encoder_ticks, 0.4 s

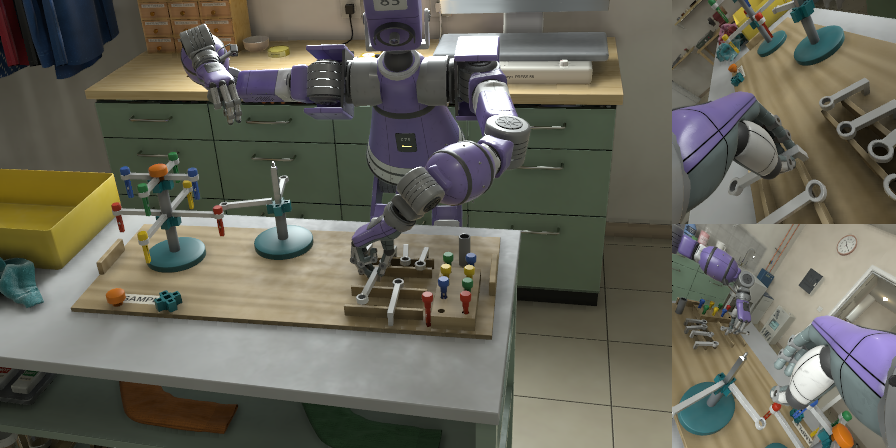R joints 150 111 -78 123 121 -72 -15, 348 -351 304, 31 21 -93, 76 53 37, 22, tips 15 29 124, 24 66 126, 6 65 126, -10 40 66. L joints 113 18 -81 55 113 -74 -63, 604 14 75, 0 0 -100, 9 100 0, 6, tips 15 -37 124, 23 -57 126, 6 -58 125, -10 -40 59. Torso joints 382. Base. Camera 1936 300 934, -85 -23 -48, -21 97 -9
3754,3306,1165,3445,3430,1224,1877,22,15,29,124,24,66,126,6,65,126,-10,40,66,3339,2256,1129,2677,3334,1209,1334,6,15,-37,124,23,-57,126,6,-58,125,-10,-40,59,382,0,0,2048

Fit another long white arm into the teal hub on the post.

3754,3305,1165,3446,3430,1224,1877,22,15,29,124,24,66,126,7,65,125,-10,40,65,3367,2282,1121,2841,3283,1287,1538,0,17,-56,117,22,-47,122,5,-49,121,-10,-41,57,382,0,0,2048
